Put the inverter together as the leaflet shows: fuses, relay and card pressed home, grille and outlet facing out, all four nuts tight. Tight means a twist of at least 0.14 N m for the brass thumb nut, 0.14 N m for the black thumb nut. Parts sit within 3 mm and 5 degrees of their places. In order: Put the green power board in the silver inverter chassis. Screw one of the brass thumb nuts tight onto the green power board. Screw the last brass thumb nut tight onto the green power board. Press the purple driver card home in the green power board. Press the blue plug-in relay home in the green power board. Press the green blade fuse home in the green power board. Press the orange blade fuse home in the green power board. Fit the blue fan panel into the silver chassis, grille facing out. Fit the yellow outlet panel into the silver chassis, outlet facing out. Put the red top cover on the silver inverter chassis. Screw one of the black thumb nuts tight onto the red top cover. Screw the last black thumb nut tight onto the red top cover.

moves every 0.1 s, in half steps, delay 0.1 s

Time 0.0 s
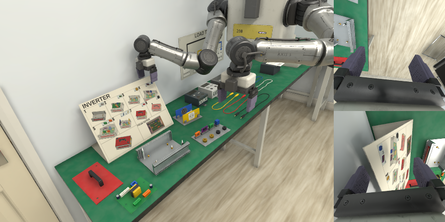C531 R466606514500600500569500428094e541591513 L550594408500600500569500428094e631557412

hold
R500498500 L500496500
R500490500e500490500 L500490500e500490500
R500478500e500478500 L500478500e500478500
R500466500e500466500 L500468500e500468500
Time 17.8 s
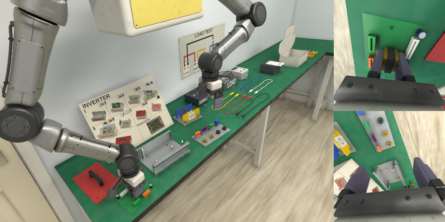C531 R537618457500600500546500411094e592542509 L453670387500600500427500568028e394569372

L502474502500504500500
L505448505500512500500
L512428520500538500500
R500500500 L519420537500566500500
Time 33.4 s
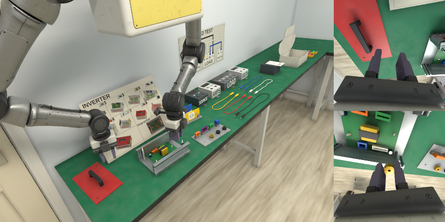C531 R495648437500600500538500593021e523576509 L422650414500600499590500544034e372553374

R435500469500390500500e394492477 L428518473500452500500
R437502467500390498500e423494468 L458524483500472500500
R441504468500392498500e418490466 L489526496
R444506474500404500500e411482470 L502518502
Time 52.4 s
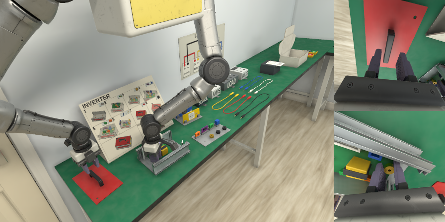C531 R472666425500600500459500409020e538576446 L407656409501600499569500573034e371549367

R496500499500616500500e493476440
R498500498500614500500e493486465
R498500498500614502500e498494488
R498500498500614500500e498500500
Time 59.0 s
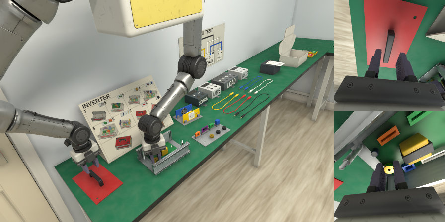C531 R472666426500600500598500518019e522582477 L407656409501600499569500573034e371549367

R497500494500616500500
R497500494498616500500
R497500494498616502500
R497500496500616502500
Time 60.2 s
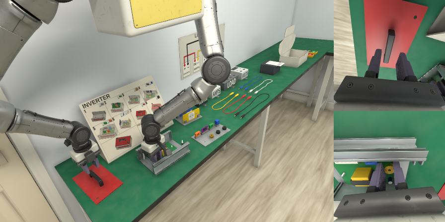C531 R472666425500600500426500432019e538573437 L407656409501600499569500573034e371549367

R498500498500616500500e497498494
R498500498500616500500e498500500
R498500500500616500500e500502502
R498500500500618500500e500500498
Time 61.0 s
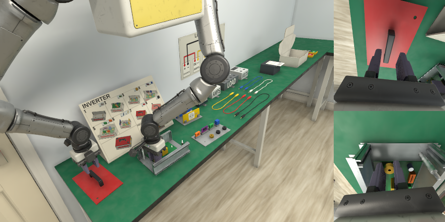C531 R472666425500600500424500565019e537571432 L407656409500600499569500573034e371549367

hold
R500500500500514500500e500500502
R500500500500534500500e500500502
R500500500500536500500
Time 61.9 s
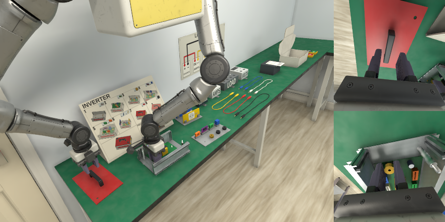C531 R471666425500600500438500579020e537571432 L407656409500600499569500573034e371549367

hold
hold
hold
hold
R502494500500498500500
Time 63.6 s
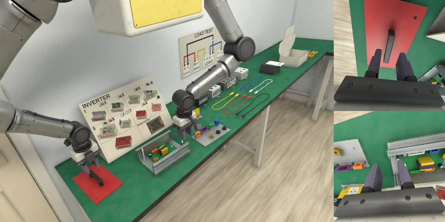C531 R509651446499600500430500429034e572568479 L407656409500600499569500573034e371549367

R582506546500394498500e515468601
R581506544500394498500e509466592
R581510544500394500500e507466582
R579512542500396500500e503468573
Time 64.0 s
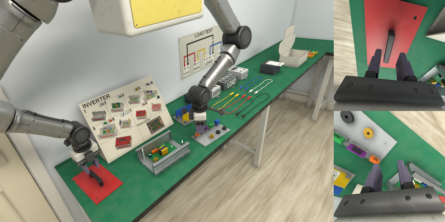C531 R527652455500600500502500400034e575562501 L406656409500600499569500573034e371549367

R568514536500410500500
R552518529500432500500
R529524515500462500500
R509524504
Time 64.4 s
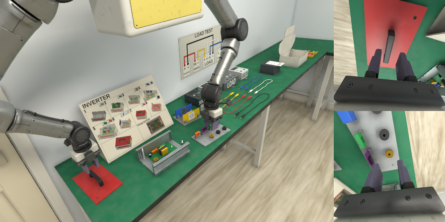C531 R540656463500600500558500419034e575556513 L407656409500600499569500573034e371549367

R497516496
hold
hold
hold
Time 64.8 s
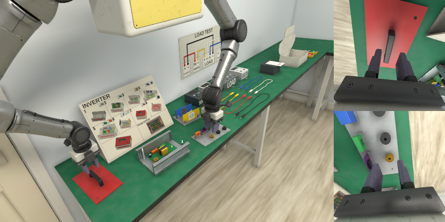C531 R540659463500600500560500420034e574557512 L407656409500600499569500573034e371549367

R500522500
R500544500
R500550500
R500542500500500498480
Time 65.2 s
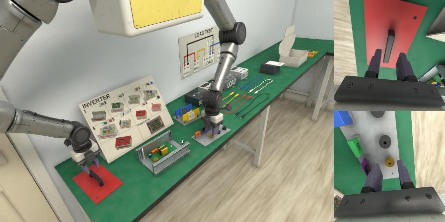C531 R540665463500600500560500420034e573559511 L407656409500600499569500573034e371549367

R500526500
R500510500
R500502500
hold
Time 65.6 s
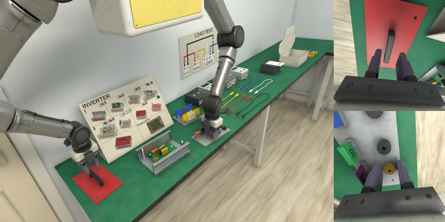C531 R540670463501600500560500420029e570562508 L407656409500600499569500573034e371549367

hold
hold
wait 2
R500474500
R498448498500494500500e513478528
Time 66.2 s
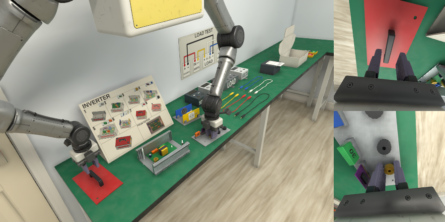C531 R540670463501600500560500420020e570562508 L407656409500600499569500573034e371549367

R481436495500462500500
R457438490500428500500
R440452483498406500500
R437468481500394500500
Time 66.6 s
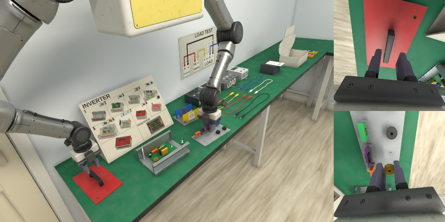C531 R536657462500600500579500439020e569559515 L407656409500600499569500573034e371549367

R436478482500390500500e412526531
R436482482500390500500e402526531
R436486484500392500500e395524526
R438490483500392500500
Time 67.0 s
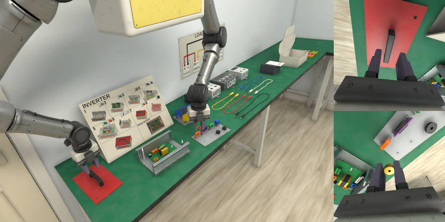C531 R522652457500600500599500514020e552564521 L407656409500600499569500573034e371549367

R438490483500390500500e406516509
R436492482500390500500e428514497
R437494479500392498500e441512489
R437496481500392498500e437510489
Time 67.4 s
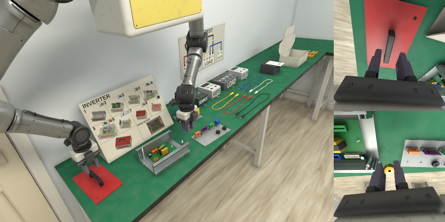C531 R509649453500600501557500582020e532568523 L406656409500600499569500573034e371549367

R436496484498392500500e437508489
R438500483498394500500e433506490
R446504484500406500500e441504487
R457508488500424500500e445502488
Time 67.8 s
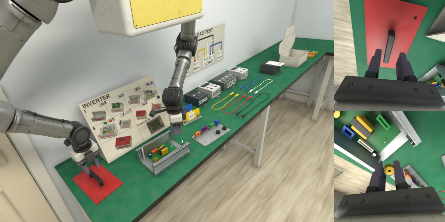C531 R495649449500600500481500598020e518570521 L407656409500600499569500573034e371549367

R477516494500456500500
R492524500
R502516498
R502506498
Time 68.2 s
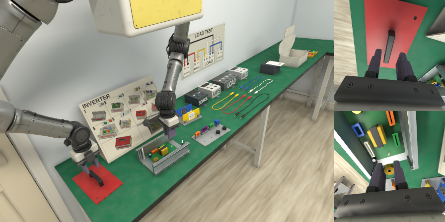C531 R489652448500600500448500585020e510570518 L406656409500600499569500573034e371549367

R500500500
hold
R500502500
R500520500
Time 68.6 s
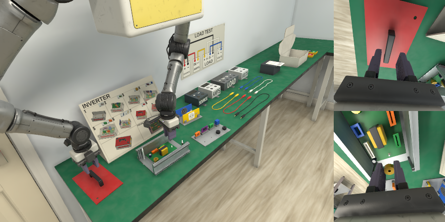C531 R489653448500600500448500585020e510571518 L407656409500600499569500573034e371549367

R500538500
R500546500500498500500
R500542500
R500532500
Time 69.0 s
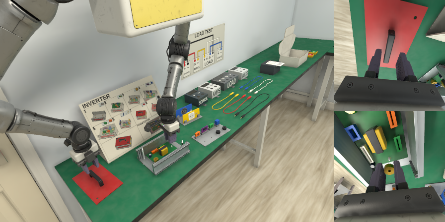C531 R489660448500600500447500585020e510572515 L407656409500600499569500573034e371549367

R500520500
R500516500
R500514500500508500500
R500508500500550500500
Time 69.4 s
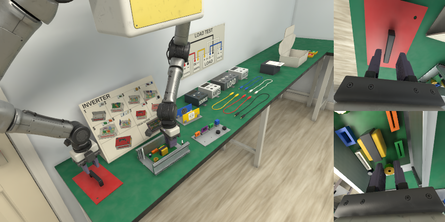C531 R489665448500600500447500585021e510573512 L407656409500600499569500573034e371549367

R500504500498594500500
R500504500500616500500
R500504498500620500500
R500504498500620500500
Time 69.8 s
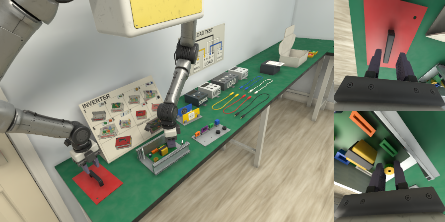C531 R489666448500600500502500600021e521576509 L407656409501600499569500573034e371549367

R500504498500620500500
R500504498500620500500
R499504496500620500500
R497504496500620500500
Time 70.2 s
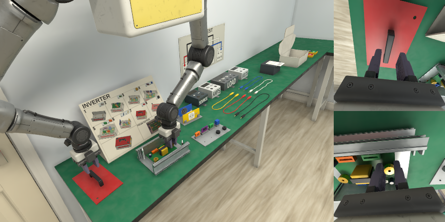C531 R489666448500600500578500562020e536578500 L407656409501600499569500573034e371549367

R497504496500620500500
R497504496500620500500
R497504496500622500500
R495504497498622500500
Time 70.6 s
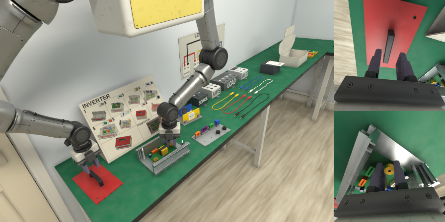C531 R490666448500600500598500479020e547578487 L407656409501600499569500573034e371549367

R495504497498620500500
R495504497500620500500
R493504497500620500500
R493504497500620502500
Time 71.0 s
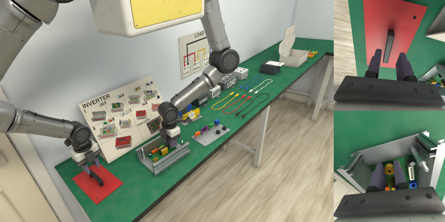C531 R490666448501600500545500411021e555577471 L407656409501600499569500573034e371549367

R494504499500620502500
R494504499500620502500
R494502499500620502500
R494502499500620500500e478478413
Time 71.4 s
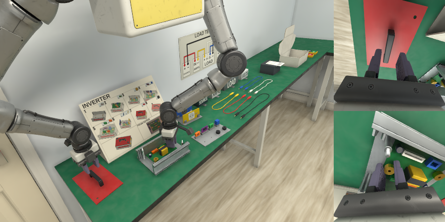C531 R490666448500600500460500408021e557573452 L407656409501600499569500573034e371549367

R494502501500622500500
R494502501500620502500
R494502501500620502500e455474423
R496502501500620502500e467484453
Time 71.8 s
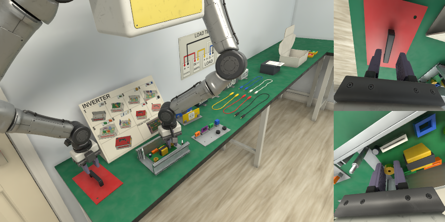C531 R490666447500600500404500473021e551568433 L407656409501600499569500573034e371549367

R496502501500620500500e485494483
R496502501500620500500e498502500
R498502500500620502500e500502502
R498502500500620502500e498500502
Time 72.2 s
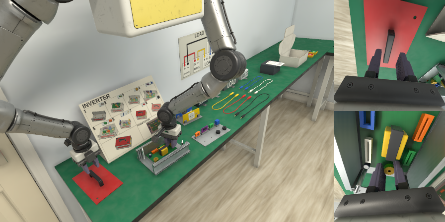C531 R490666447501600500418500557020e547566426 L407656409501600499569500573034e371549367

R498502500500612500500e501500504
R498502500500572500500e503502506
hold
hold
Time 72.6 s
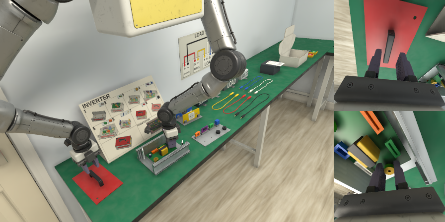C531 R489666448500600500478500597020e547566427 L407656409500600499569500573034e371549367

hold
R498502500500500500510
R498502500500500500507
hold
hold
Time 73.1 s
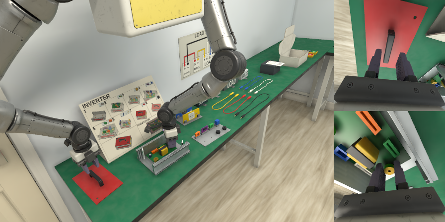C531 R489666447500600500480500598026e547566427 L407656409500600499569500573034e371549367

R500498500500480500500
R500496500500442500500
R500496500500410500500e539522566
R500498502500392500500
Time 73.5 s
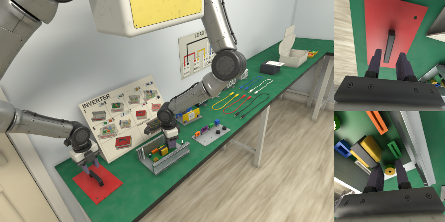C531 R489666447500600500461500592027e549567430 L406656408500600499569500573034e371549367

R500500502500382500500e534528593
R500500500498380500500
R500500500498380500500
R500500500498380500500e504520597
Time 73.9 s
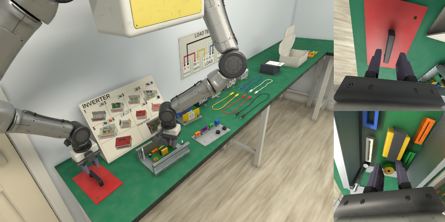C531 R489666447500600500405500532027e556573449 L407656409500600499569500573034e371549367

R500502500500380500500
R500502502500380500500
R500500500498380500500e480512587
R500500500498382500500
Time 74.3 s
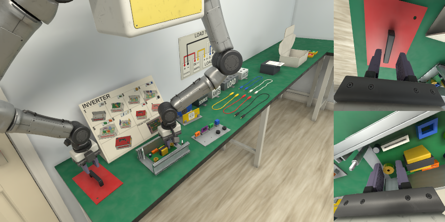C531 R489666447500600501416500445027e555576468 L407656409500600499569500573034e371549367

R498500502500382500500
R500500500500380500500e461506574
R498500500500380500500
R498500502500380500500
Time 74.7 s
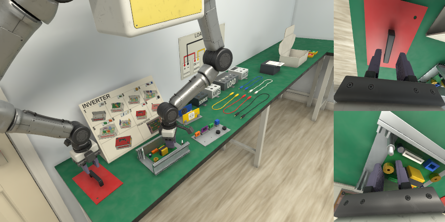C531 R489666447500600500490500400027e549578485 L407656409500600499569500573034e371549367

R500500498498380498500e447498563
R500500498498380498500
R498500500500380500500
R500500498500382500500
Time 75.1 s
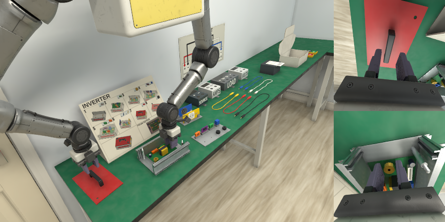C531 R489666448500600500572500431027e537578499 L407656409500600499569500573034e371549367

R500500498500382500500e429492546
R498500502500380500500
R498500502500380500500
R500500498500380498500
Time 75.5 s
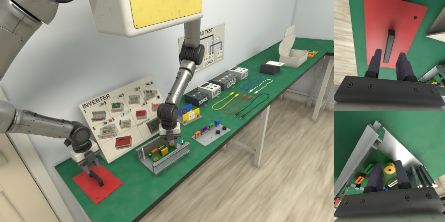C531 R489666448499600501599501513027e523576508 L407656409500600499569500573034e371549367

R500500498500382498500
R498498500500384498500e443486513
R500498500500386500500e482494503
R502500498498386500500e500498500
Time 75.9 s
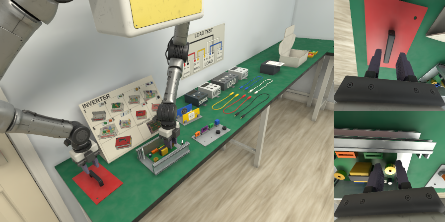C531 R489666448500600501553500585027e508573512 L406656409500600499569500573034e371549367

R502500500500386500500e498500500
R498500500500386500500e500500500
R498500498500400500487e500500500
R502500500500442500500
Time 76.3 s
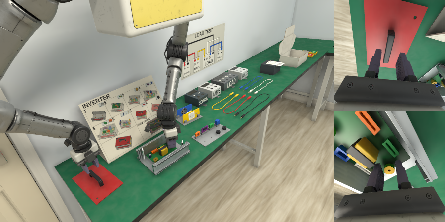C531 R489666448500600500471500596027e507573512 L407656409500600499569500573034e371549367

hold
hold
hold
hold
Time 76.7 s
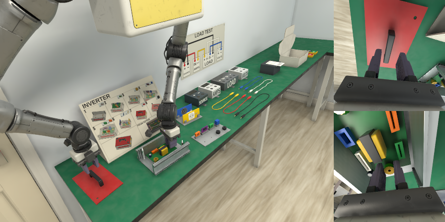C531 R489666447500600500448500585020e507573512 L407656409500600499569500573034e371549367

R500500500500514500500
R500500500500558500495
R500500500500600500500
R500500498500616500500
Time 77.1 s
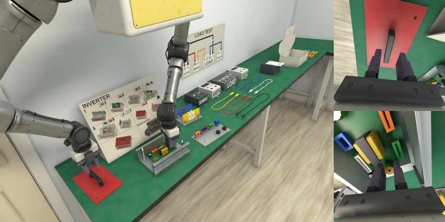C531 R489666447500600500464500593019e510574512 L407656409500600499569500573034e371549367

R500500498500618500500
R500500498500620500500
R500500498498620500500
R499500496498620500500
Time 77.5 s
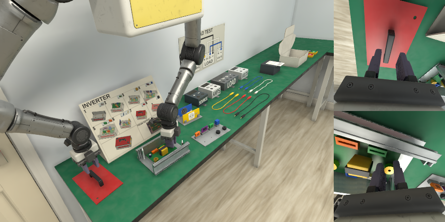C531 R489666448500600500548500588019e527577506 L407656409501600499569500573034e371549367

R497500496500620500500
R497500496500618500500
R497500496498618500500
R497500494498620500500
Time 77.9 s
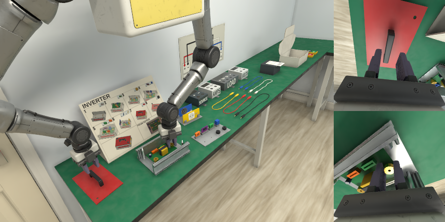C531 R490666448500600501598500518019e541578495 L407656409501600499569500573034e371549367

R495502495500620500500
R495502495500620500500
R495502495498620502500
R493502497498620502500
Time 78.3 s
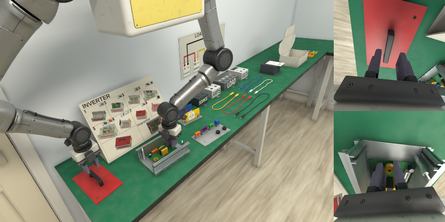C531 R490666448501600501576500435019e551578481 L407656409501600499569500573034e371549367

R493502497500618500500
R493502497500618500500
R493502497500620502500
R492502500500620502500e500484414
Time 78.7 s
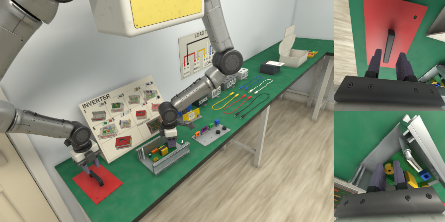C531 R490666448501600500499500400019e556575464 L407656409501600499569500573034e371549367

R492502500500620502500e490482414
R492502500500620502500e483478410
R492502500500620502500
R494502501500620502500
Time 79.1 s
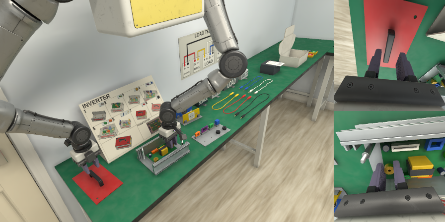C531 R490666447501600500422500438019e555571445 L407656409501600499569500573034e371549367

R494502501500620502500
R494502501500620500500e460480438
R496502501500618500500e482492479
R496502501500618500500e495498497
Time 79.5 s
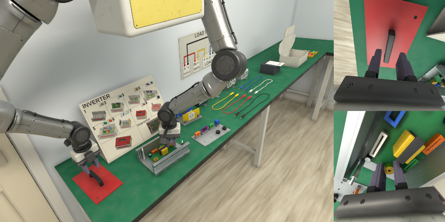C531 R490666447500600500402500521019e548566427 L407656408500600499569500573034e371549367

R496502501500620500500e498500500
R498502500500620500500e500502502
R498502500500604500510e498500500
R498500500500560500508
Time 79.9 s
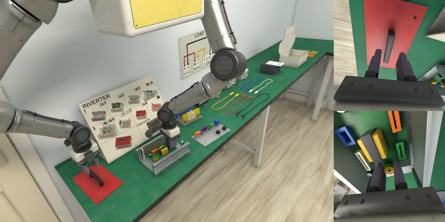C531 R489666447500600500455500589019e547566427 L407656409500600499569500573034e371549367

Re498500498
hold
R498498500502500500500
hold
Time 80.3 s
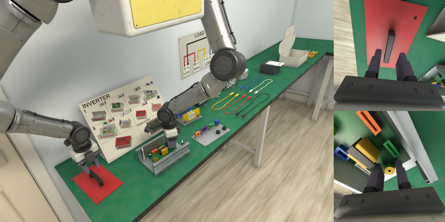C531 R489666448500600500479500598027e547566427 L407656409500600499569500573034e371549367

R500500498
hold
hold
hold
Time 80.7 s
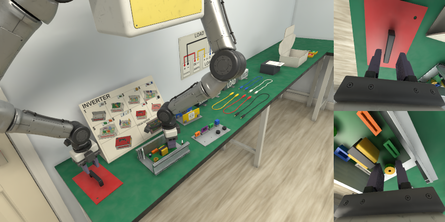C531 R489666447500600500480500598027e547565426 L407656409500600499569500573034e371549367

R500500500498462500500
R500500500498420500500e538522560
R500500502500396500500
R500500502500386500500e537528591
